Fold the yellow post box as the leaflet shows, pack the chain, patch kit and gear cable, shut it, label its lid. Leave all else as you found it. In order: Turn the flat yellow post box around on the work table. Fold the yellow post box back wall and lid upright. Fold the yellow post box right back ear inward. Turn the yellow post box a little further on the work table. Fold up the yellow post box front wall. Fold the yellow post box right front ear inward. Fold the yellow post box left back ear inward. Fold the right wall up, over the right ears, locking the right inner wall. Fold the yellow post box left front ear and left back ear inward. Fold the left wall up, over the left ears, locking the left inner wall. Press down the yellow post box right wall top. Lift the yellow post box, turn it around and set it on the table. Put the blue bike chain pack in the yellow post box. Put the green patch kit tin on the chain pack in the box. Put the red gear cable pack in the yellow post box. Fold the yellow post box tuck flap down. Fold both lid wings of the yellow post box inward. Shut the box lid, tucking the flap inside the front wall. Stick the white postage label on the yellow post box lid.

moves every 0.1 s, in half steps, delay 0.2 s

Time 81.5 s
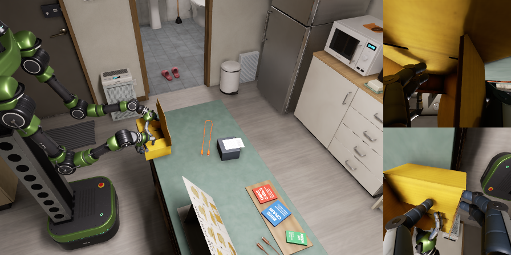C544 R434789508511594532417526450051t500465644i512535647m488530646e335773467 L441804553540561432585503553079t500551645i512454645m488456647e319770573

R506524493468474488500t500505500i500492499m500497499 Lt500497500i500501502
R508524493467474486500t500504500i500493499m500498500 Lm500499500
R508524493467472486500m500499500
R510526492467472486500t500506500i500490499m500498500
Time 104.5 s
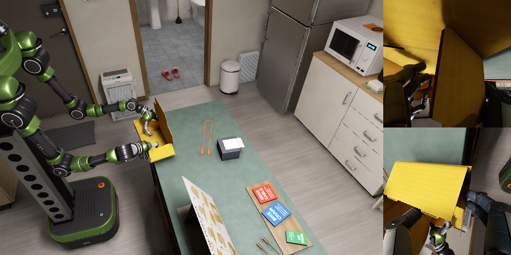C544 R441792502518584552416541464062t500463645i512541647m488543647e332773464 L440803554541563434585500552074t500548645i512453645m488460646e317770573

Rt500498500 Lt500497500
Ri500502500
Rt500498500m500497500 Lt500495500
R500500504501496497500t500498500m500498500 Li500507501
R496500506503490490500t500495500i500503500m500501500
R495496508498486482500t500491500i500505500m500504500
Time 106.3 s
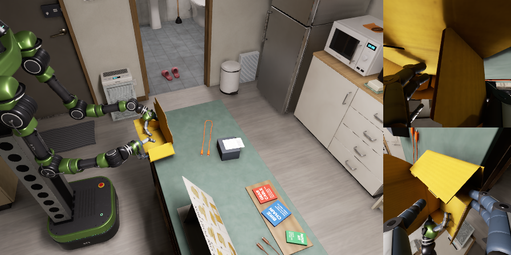C544 R437786502553562558450578462083t500450645i512549647m488553646e313775463 L440803554541563434585499553076t500548645i512453645m488458646e317770573

Rm500492500
R501500502502500499500 Lm500500501
Lt500496501
Rm500493500 Li500506502m500499500
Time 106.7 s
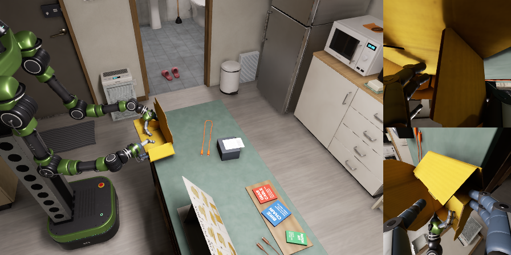C544 R437786502554558561450580467082t500450645i512549647m488550647e313775463 L440803554541563434585500553075t500548645i512453645m488459646e317770573

Rm500493500
R503500501 Lt500493500i500509502m500502500
R505500496510504503500m500493500 Lt500490499i500511501m500504499
R505502492522510507500 Lt500489499i500512501m500505499
R508504486531514510500 Lt500491500i500511501m500503500
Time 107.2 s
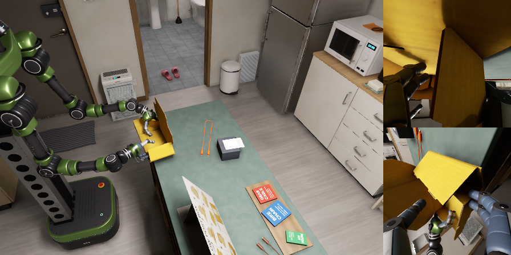C544 R437786501554557562450581469081t500450645i512549647m488549646e312775463 L440803554541563434585500552074t500547645i512453645m488459647e317770573

R507506485534516511500 Lt500493500i500510501m500499500
R507506485533516514500 Lt500495500i500509501
R508508486532518518500 Lt500495500i500508501m500497500
R508510486529520521500m500493501 Lt500496500i500507501
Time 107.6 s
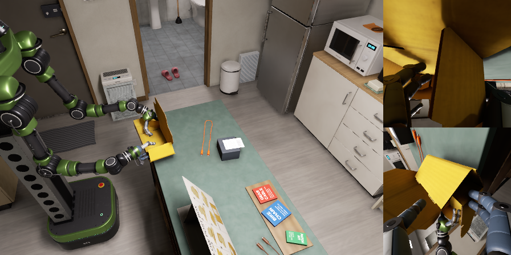C544 R438787499556549567443581489081t500450645i512549647m488549646e311775463 L440803554541563434585500552073t500547645i512453645m488461646e317770573

R508512488526520524500 Lm500498500
R508512493519518529500 Lt500496500m500498500
R511512496511512534500
R513510500504508539500m500495500 Lt500497500
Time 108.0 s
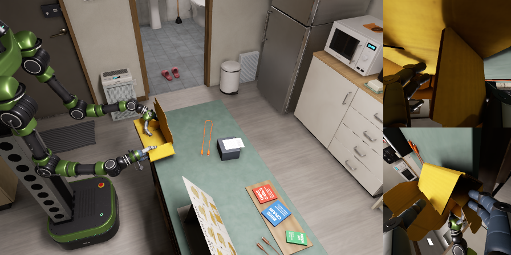C544 R439788497557545569433574506080t500450645i512549647m488548647e309775463 L440803554541563434585500552075t500548645i512453645m488459646e317770573

R513510501499504539500m500496500
R513508506491496533500 Li500506502
R514506510484484525500m500497500 Lt500496501
R514504514480476520500m500497500 Lt500495500
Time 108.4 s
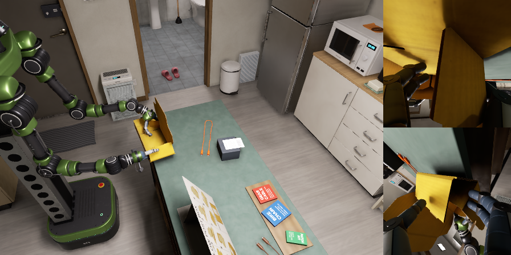C544 R440790496548555568419558511080t500450645i512549647m488547647e314775463 L440803554541563434585500552076t500549645i512453645m488458646e317770573

R513504517476470517500 Li500507501
R509502518475470513500m500498500 Lt500492500i500509501m500502500
R509502520473468512500 Lt500493500
R508504521472470510500 Li500508501
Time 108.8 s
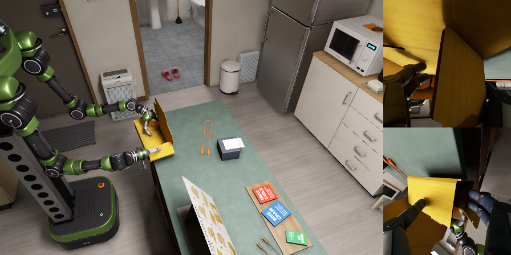C544 R442791499530569566413547490080t500450645i512549647m488547647e325774463 L440803554541563434585500552075t500548645i512453645m488458646e317770573

R505504519469472509500m500498500 Lt500495500m500500501
R504502518469476507500m500498500 Li500507501m500499500
R502502516470482505500m500498501 Lt500496500
R502502512478490504500 Lm500499500
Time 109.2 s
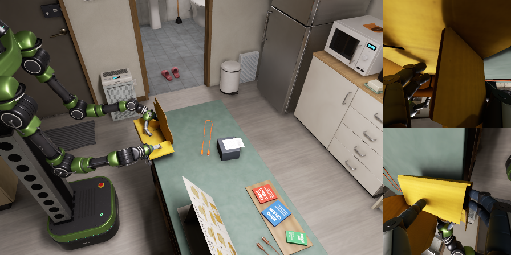C544 R442791501517579558413540470081t500450645i512549647m488548646e335773463 L440803554541563434585500552075t500548645i512453645m488459647e317770573

Rt500499501m500498501 Li500506502
Lt500497500m500499500
hold
Rm500497500
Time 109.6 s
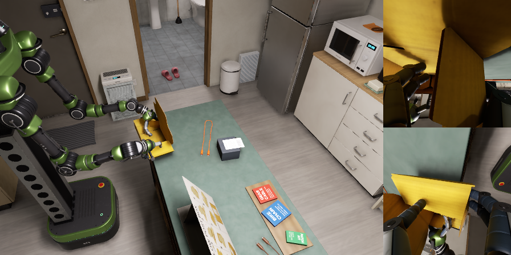C544 R442792503512586549415534460082t500450646i512549647m488549647e338772464 L440803554541563434585500552075t500548645i512453645m488458647e317770573

Rt500502500i500498500m500498500 Lt500496500i500507501
R497502499497496499500t500511499i500491500m500492500 Lt500495500m500501500
R493504492497492497500t500522498i500483499m500484499
R490504484495484493500t500529495i500478498m500477498
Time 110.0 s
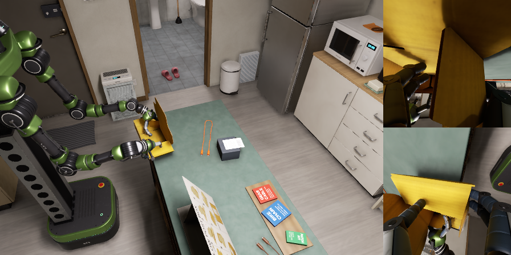C544 R442792503512586549415534460081t500450646i512548647m488549647e338772464 L440803554541563434585500552076t500548645i512453645m488458646e317770573

R486508480496474489500t500524496 Li500507502
R484512478494466485500t500526493i500482496m500473495
R484514480495462481500t500518496i500488498m500479497 Lt500496501m500499500
R485516482496460478500t500510499i500494500m500489499
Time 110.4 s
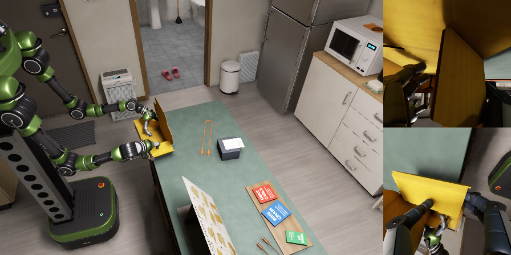C544 R440791499512586549424540449038t500472643i512524644m488531645e337772463 L440803554541563434585500552075t500548645i512453645m488459647e317770573

R487516481497460475500t500505501i500498501m500496501 Li500506501
R489516483499460475500t500503502i500500501m500501502 Lt500494500i500508501m500501500
R494516483499460475500t500502501m500502501 Lt500490500i500511501m500504500
R499516485500462477500t500502501i500503501m500503501 Lt500489499i500512501m500505500
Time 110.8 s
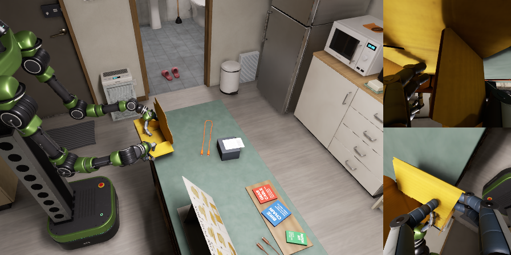C544 R438791497514585551441548435027t500475643i512519645m488520645e337773462 L440803554541563434585500552076t500548646i512453645m488458647e317770573

R508516488499466479500t500501501i500505501 Lt500490500i500511501
R516514496499476485500m500503501 Lt500492500i500510501m500501500
R522514502498488494500i500504500 Lt500494500i500509501m500498500
R522512507496498501500t500501500i500504500m500502500 Lt500495500i500508501m500497500
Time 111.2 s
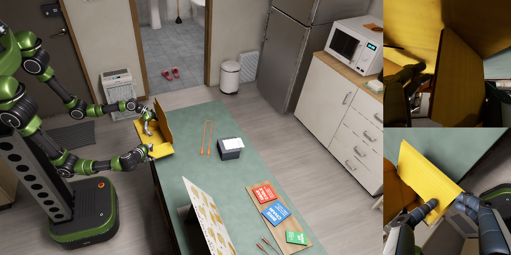C544 R438792495515582556462557427031t500473645i512519646m488523646e339772460 L440803554541563434585500553073t500547645i512453645m488462647e317770573

Lt500496500m500497500
Lt500496500i500507501
Rt500499501i500502500m500501500 Lt500496500i500506501m500498500
hold
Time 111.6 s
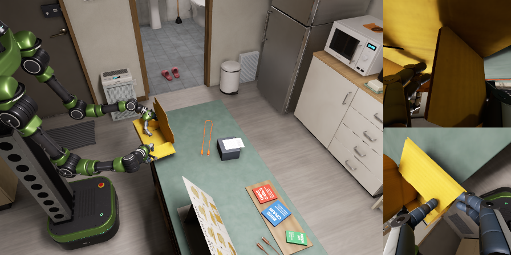C544 R440792496514582556463557427032t500474644i512522646m488525646e341771460 L440803554542562434585499553075t500548645i512454645m488460647e316770573

hold
R502508499498508505500t500497501i500503500m500502500
R492504496498516511500t500492502i500509501m500507501 Lt500495500i500507501
R487504494502516510500t500487502i500515501m500512501 Lt500494500
R485506493506510504500t500487501i500517501m500512500
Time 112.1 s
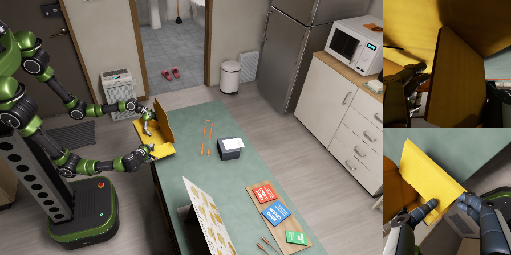C544 R439792496515582555457556429040t500470645i512525646m488530647e340772460 L440803554542562434585500553075t500548645i512453645m488458647e316770573

R489510493511502496500t500489500i500515500 Lt500496500i500507501
R495512493513496489500t500493500i500508500
R500514496513490484500t500496500i500502500
R503514497513488483500 Lt500497500
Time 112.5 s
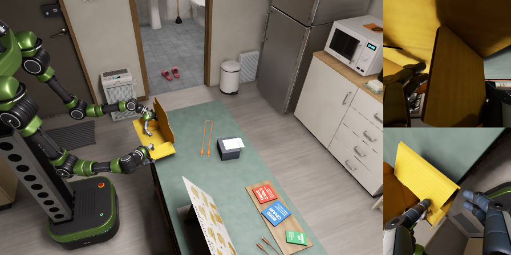C544 R438793494517579559457560433065t500457646i512541647m488539647e336773460 L440803554541563434585500553075t500547645i512453645m488458647e316770573

R508512497511488483500 Lm500499500
R510510498508490486500t500501500
R513508501505490490500t500502500 Li500506502
R517506506504492492500t500503500 Lt500497501
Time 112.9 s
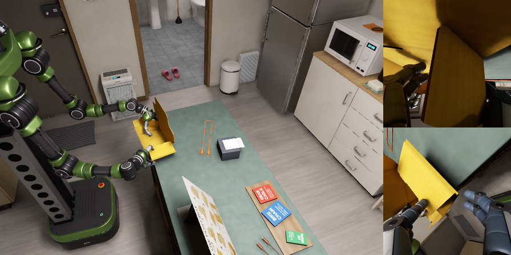C544 R439795494520573566468568434068t500455646i512540647m488540647e337772459 L440803554541563434585500553075t500548645i512453645m488458647e316770573

R521504511501498497500t500504500
R523502515499502503500t500504500
R517502513t500504500 Lt500494500i500508501m500502500
Rt500504500 Lt500492500i500510501m500504500
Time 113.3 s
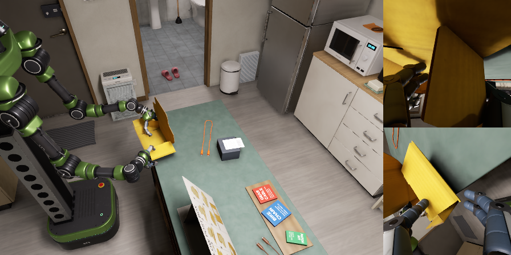C544 R442795495520571568471570435066t500457645i512540647m488540647e340772459 L440803554541563434585500553076t500548645i512453645m488458646e317770573

Lt500491500
Lt500493500m500502500
Rt500503500 Lt500494500i500509501m500499500
Lt500495500i500508501
R502502506498506505500 Lt500496500i500507501m500498500
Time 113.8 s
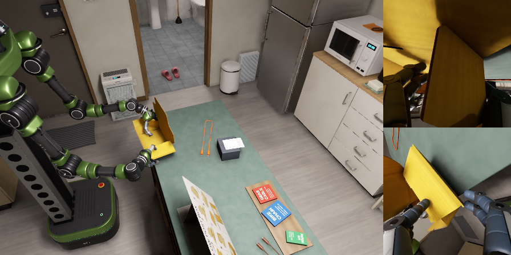C544 R443795496520571567471570435065t500458645i512540647m488540647e341771459 L440803554541562434585500553074t500547645i512453645m488460646e317770573

R502500512498512511500t500503500 Lt500497500m500498500
R500500517495514515500 Lm500498500
R499498522495510515500 Li500506501
R496498523494500513500
R493500522491490510500 Li500507501
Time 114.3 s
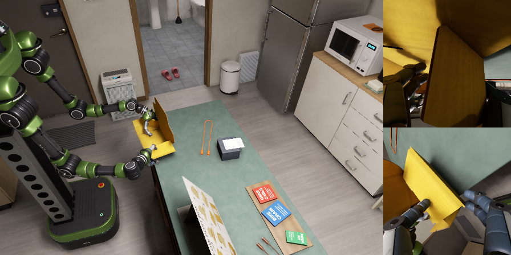C544 R443795497520573565463567436064t500460645i512540647m488542647e340772460 L440803554541563434585500553075t500548645i512453645m488459646e317770573

R492500520489482506500t500501501m500497500 Lt500496500
R491498521489476504500m500497500 Lt500495500
R486500520489472504500t500501501m500497500
R484500519490470502500t500501500m500497500
